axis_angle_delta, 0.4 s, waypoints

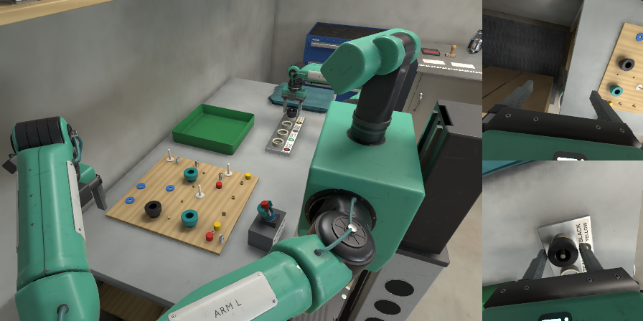R 345 -745 64, -1 0 -100, -100 5 1, 63. L 570 339 278, 1 0 -100, 0 -100 0, 110. Camera 118 619 767, 27 -75 -60, -94 -35 2

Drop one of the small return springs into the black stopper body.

right position: 0.0 0.0 2.0; rotation: -0.75 -0.48 0.46 0.7; gripper: 6.3
left position: 0.0 0.0 0.0; rotation: -0.07 0.99 0.09 0.6
